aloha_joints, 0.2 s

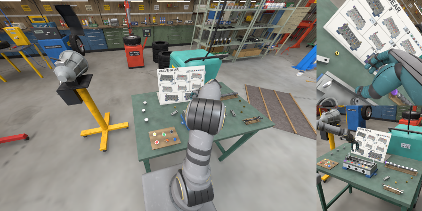R joints 3 19 -39 98 47 43 -59, 492 -235 163, 1 0 -100, 99 -12 1, 39, tips 12 13 104, 20 65 105, 5 65 105. Torso joints 537. Base. Camera 19 138 653, 70 -18 -70, -24 -97 0
[0.051, 0.330, -0.684, 1.707, 0.823, 0.743, -1.030, 0.49, 0.012, 0.013, 0.104, 0.020, 0.065, 0.105, 0.005, 0.065, 0.105, 0.537, 0.000, 0.000, 0.000]

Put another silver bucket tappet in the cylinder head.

[-0.147, 0.266, -0.676, 1.763, 0.680, 0.644, -0.809, 0.49, 0.013, 0.013, 0.104, 0.020, 0.065, 0.105, 0.005, 0.065, 0.105, 0.537, 0.000, 0.000, 0.000]
